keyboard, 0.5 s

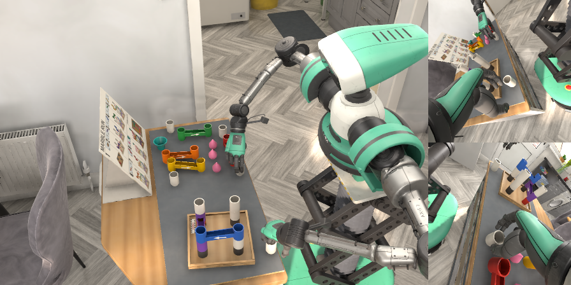R 60 1163 1233, 0 100 0, -16 0 -99, 39, tips 15 19 124, 24 73 126, 7 74 125, -10 41 65, -22 39 59. L 159 1093 792, 0 100 0, 35 0 -94, 46, tips 15 -16 124, 24 -77 125, 6 -78 125, -10 -41 66, -22 -39 59. Base. Camera 1942, -2 64 76, 100 4 0

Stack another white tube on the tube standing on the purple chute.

R> f4 x24 thumb 0 2 0 index 0 -6 0 middle 0 -4 0
